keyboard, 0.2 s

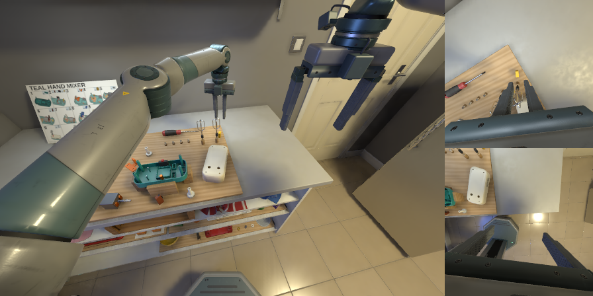R 224 214 312, 0 100 0, 100 0 0, 128. L -11 391 648, 0 100 -1, 98 0 -19, 28. Base. Camera 1407, 0 69 73, 100 0 0

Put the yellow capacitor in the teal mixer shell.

R> a1 L> a1 f34
